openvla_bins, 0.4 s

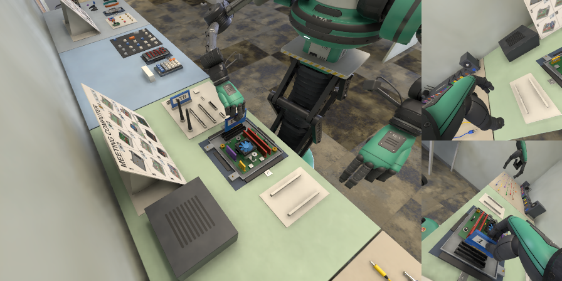R 95 -93 816, 10 66 74, 56 57 -59, 0, tips 16 39 123, 25 54 125, 6 54 125, -10 43 56, -22 41 51. L 361 75 542, 4 61 79, 73 -56 39, 68, tips 16 -5 125, 23 -88 126, 6 -89 126, -10 -40 66, -21 -39 59. Base. Camera 703, -5 -61 -79

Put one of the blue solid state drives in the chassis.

129 138 138 128 128 128 0 128 128 128 128 128 128 128 128 128 128 128 128 128 128 128 128 128 128 128 128 128 181 128 128 128 128 128 128 128 128 128 128 128 128 128 128 128 128 128 128
